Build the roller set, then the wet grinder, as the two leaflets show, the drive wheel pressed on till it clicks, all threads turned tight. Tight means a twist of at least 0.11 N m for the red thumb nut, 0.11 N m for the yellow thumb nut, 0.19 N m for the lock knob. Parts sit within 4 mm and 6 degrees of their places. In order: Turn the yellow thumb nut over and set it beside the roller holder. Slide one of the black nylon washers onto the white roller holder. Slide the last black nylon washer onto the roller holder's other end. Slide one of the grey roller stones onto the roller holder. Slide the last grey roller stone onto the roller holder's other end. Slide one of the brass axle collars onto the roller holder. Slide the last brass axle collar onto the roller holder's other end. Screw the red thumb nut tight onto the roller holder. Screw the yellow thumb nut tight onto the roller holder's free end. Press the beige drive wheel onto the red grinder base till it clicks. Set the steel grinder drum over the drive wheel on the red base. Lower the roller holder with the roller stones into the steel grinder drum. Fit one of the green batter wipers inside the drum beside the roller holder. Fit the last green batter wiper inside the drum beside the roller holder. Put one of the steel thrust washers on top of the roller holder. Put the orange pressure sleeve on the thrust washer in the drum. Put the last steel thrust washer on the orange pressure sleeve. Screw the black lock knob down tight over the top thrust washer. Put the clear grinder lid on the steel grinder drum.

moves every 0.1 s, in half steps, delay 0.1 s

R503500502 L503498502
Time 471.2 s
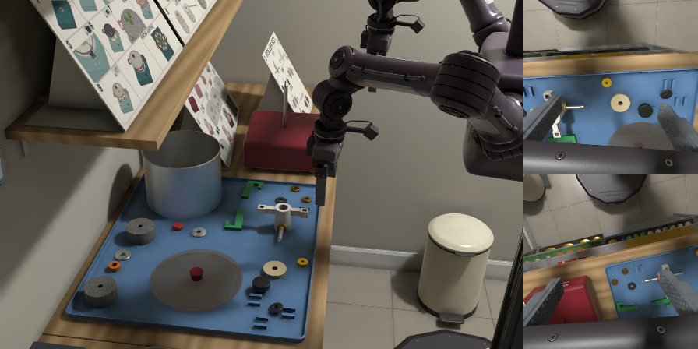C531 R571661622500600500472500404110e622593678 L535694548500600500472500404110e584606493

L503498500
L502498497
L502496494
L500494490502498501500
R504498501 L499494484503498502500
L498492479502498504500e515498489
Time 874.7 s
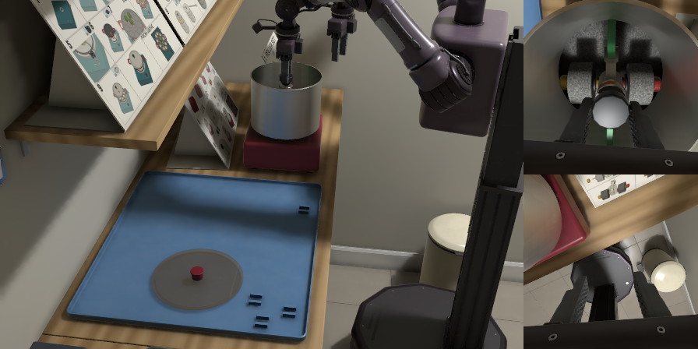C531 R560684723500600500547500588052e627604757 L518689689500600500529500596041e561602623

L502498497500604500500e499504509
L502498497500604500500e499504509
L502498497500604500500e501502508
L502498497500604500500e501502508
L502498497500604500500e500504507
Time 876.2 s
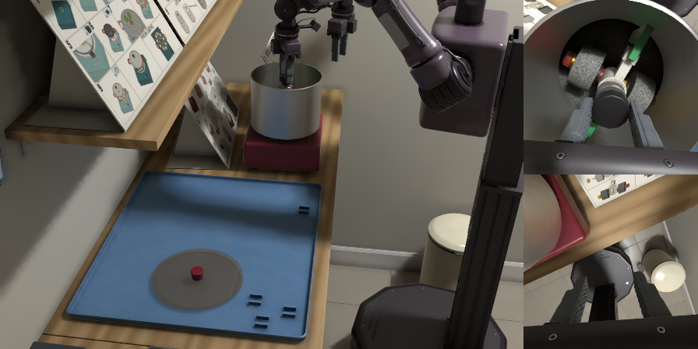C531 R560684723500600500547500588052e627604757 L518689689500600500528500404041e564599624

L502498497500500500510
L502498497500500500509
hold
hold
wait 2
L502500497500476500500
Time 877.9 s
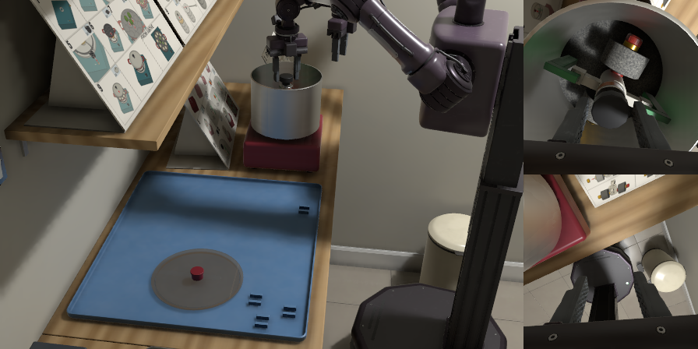C531 R560684723500600500547500588052e627604757 L518689689500600500594500535050e554608622

L502498497500394500500e499504504
L502498497500394500500e501502506
L502500497500396500500e501504506
L502500497499396502500e499504504
L502498497499394502500e499504504
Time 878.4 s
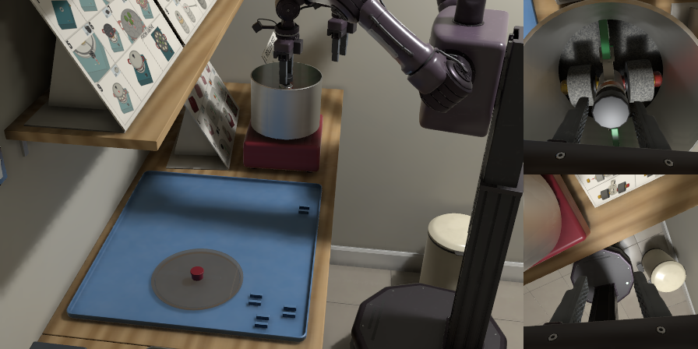C531 R560685723500600500547500588052e627604757 L518689689501600500521500598050e554608622

L502498497500394500500e501502506
L502500497500396500500e499504504
L502500497500396500500e499504504
L502500497500394500500e499504504
L502498497500394500500e501502506
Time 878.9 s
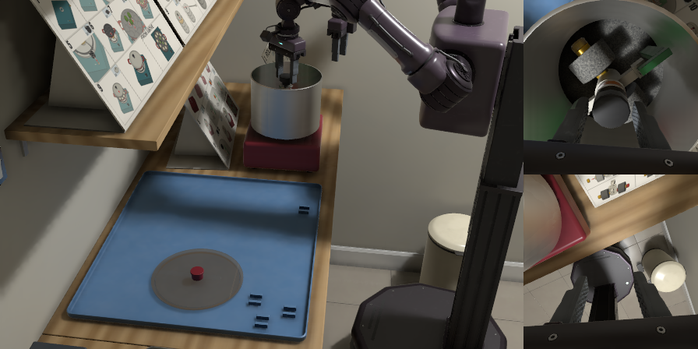C531 R560684723500600500547500588052e627604757 L518689689500600500436501577050e554608622

L501498498500394500500e501502506
L502498497499396502500e498504506
L502498497500396500500e498504506
L501500496500394500500e501502506
L501500496500394500500e501504506
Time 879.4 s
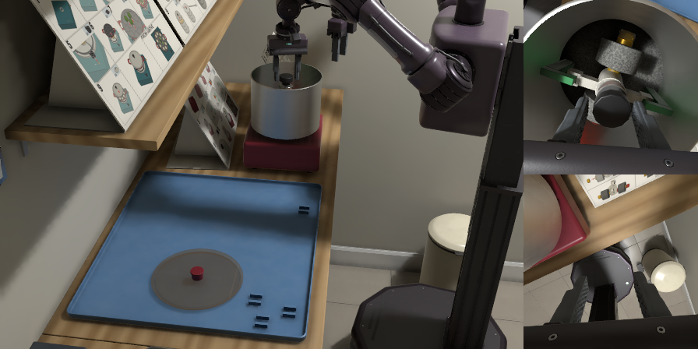C531 R560684723500600500547500588052e627604757 L518689689500600500403500477050e554608622

L502498497500420500496e501502506
L502498497500462500500
hold
hold
hold
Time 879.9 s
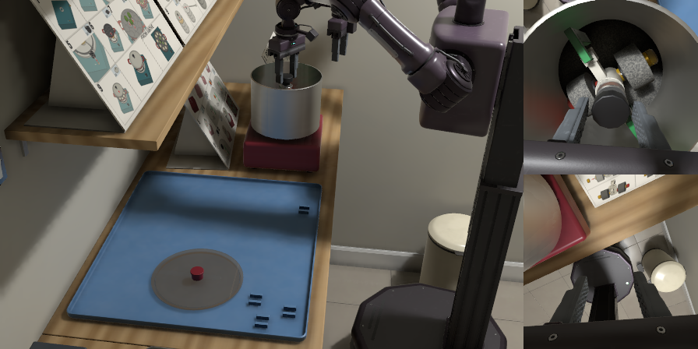C531 R560684723500600500547500588052e627604757 L518689689500600500431500428050e554608622

L502500497500500500496
hold
L502498497502500501496
hold
L502498497500500500496
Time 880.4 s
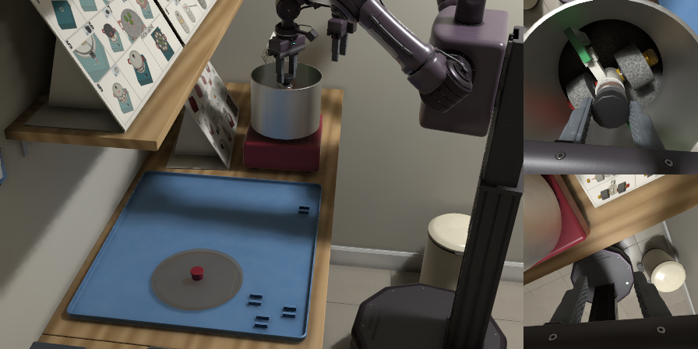C531 R560684723500600500547500588052e627604757 L518689689500600500431500428041e554608621

L502498497500524500500
L502498497500566500500
L502498497500594500500e522482511
L502498497500604500500
L502498497500604500500
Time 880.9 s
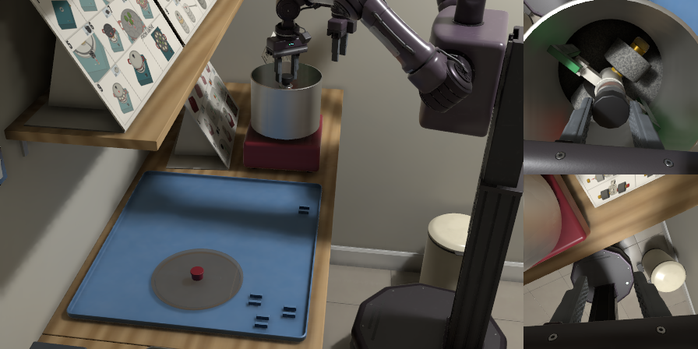C531 R560684723500600500547500588052e627604757 L518689689500600500411500454041e556606622

L502498497500604500500
L502498497500604500500e510494510
L502498497500604500500e500502507
L502498497500604500500
L502498497500606500500e500502507
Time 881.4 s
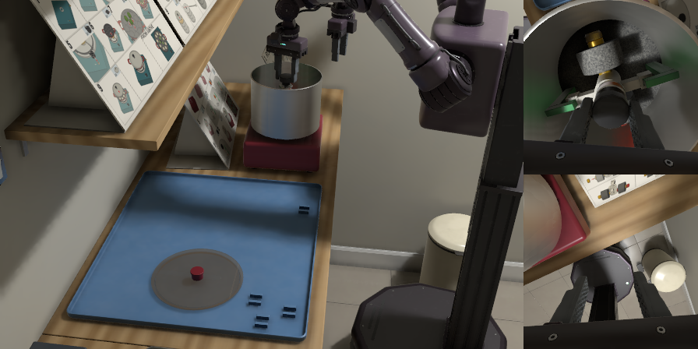C531 R560684723500600500547500588052e627604757 L518689689500600500413500550041e560602623

L502498497500604500500e495508507
L502498497500604500500e498506506
L502498497500604500500e498506506
L502498497500604500500e500504507
L502498497500604500500e500502507
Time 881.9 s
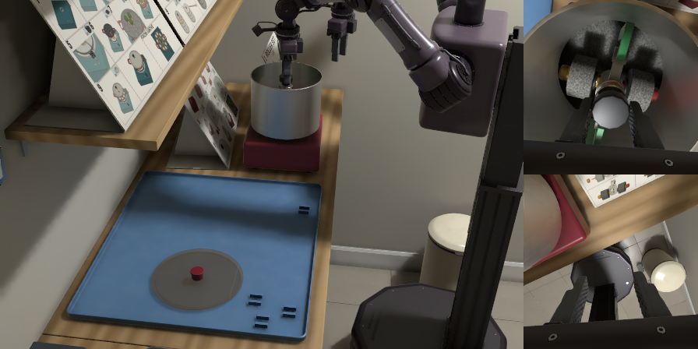C531 R560684723500600500548500588052e627604757 L518689689500600500505500600041e560602623

L502498497500604500500e500502507
L502498497500606500500e500504507
L502498497500606500500e500504507
L502498497500604500500e500502507
L502498497500604500500e497504508
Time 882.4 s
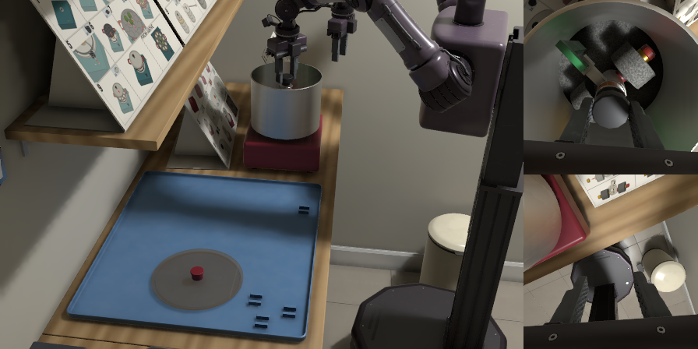C531 R560684723500600500547500588052e627604757 L518689689500600500587500550041e561602623

L502498497500604500500e500504507
L502498497500604500500e500504507
L502498497500604500500e501502508
L502498497500606500500e500502507
L502498497500606500500e500504507
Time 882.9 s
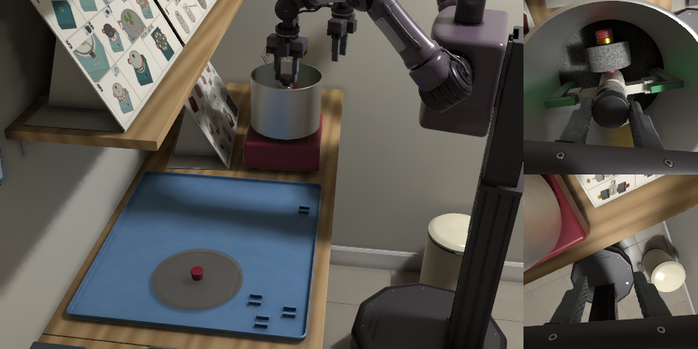C531 R560684723500600500547500588052e627604757 L518689689500600500589500454041e561601623

L502498497500604500500
L502498497500582500500
L502498497500542500500
hold
hold
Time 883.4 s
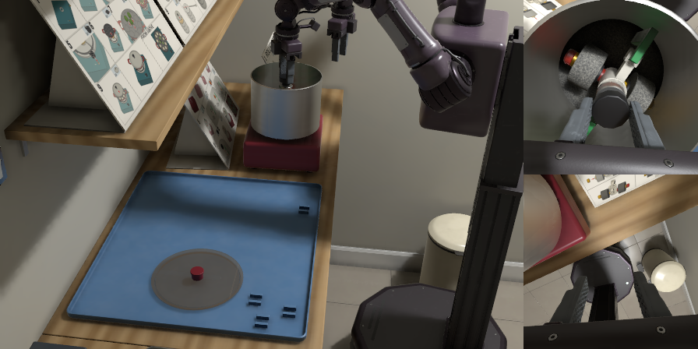C531 R560684723500600500547500588052e627604757 L518689689500600500533500406041e563600624

L502500497500502500514
hold
hold
hold
hold
hold
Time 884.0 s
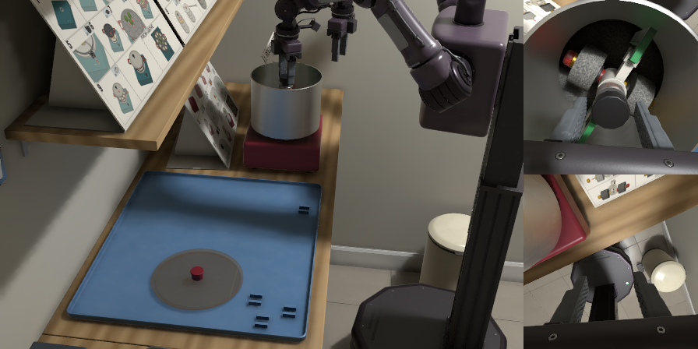C531 R560684723500600500547500588052e627604757 L518689689500600500532500405054e563600624

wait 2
L501496496
L501490498
L501480498
L501464496
L500450493500498500500
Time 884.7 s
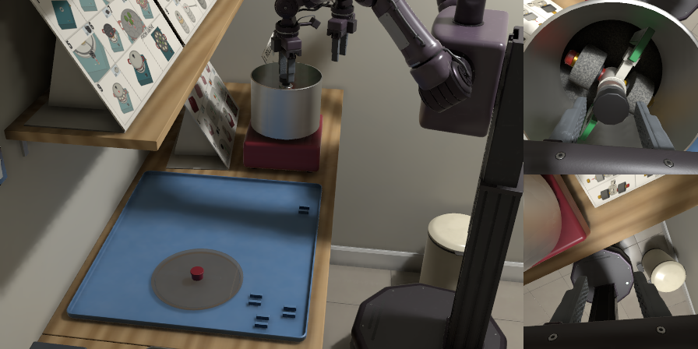C531 R560684723500600500547500588052e627604757 L518686689500600500532500405055e564599624

L495452479502492501500
L489462460502486501500
L479484436503476502500
L472504421504470505500
L473514424502470504500e473506441
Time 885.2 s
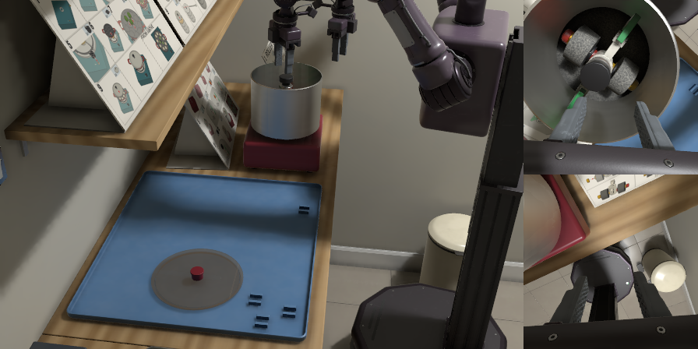C531 R560684723500600500547500588052e627604757 L514678679498600501545502411055e567595617

L479516433503474502496e465516446
L481518440503476502500e462524446
L482516446503478502500e469524451
L484514450503480502500e476522458
L485512452500482503500e479522461
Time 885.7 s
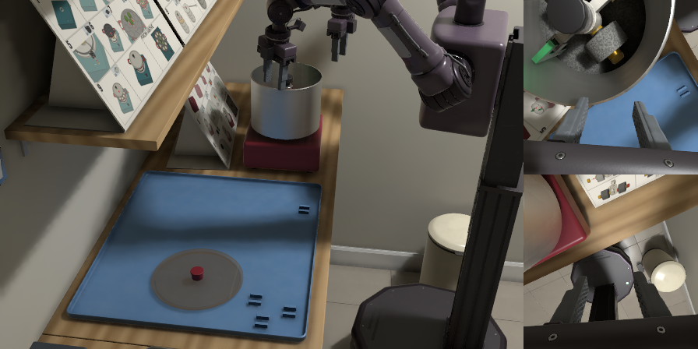C531 R560685723500600500547500588052e627604757 L508682663495600504563506423051e559598599

L486512454500482503500
L486512454503482502500
L482514443503476502500e483526451
L475518431505472503497e483534441
L474524420506470502500
